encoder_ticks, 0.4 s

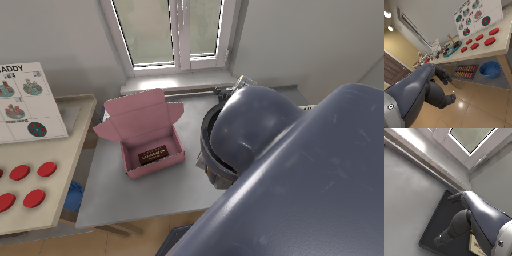R joints 56 29 26 83 5 -77 -30, 265 -674 837, 0 0 -100, 60 -80 0, 96, tips 15 -12 123, 24 105 124, 7 106 125, -10 40 66, -21 39 59. L joints 31 -2 31 130 50 -90 -44, 354 363 951, 37 0 -93, -93 2 -37, 32, tips 15 -23 124, 24 -70 125, 7 -70 125, -10 -40 67, -21 -39 60. Torso joints 579. Base. Head -56 52. Camera 74 -64 1434, 34 -51 -79, -83 -56 0
2688,2382,2349,2988,2105,1176,1706,96,15,-12,123,24,105,124,7,106,125,-10,40,66,-21,39,59,2398,2022,2400,3525,2622,1027,1545,32,15,-23,124,24,-70,125,7,-70,125,-10,-40,67,-21,-39,60,579,0,0,2048,1411,2640

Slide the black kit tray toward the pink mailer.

2685,2372,2351,2977,2102,1199,1715,96,15,-13,124,24,105,125,7,106,125,-10,40,66,-21,39,59,2398,2022,2400,3526,2622,1027,1546,31,15,-23,124,24,-70,125,7,-69,125,-10,-41,67,-21,-39,60,579,0,0,2048,1411,2640
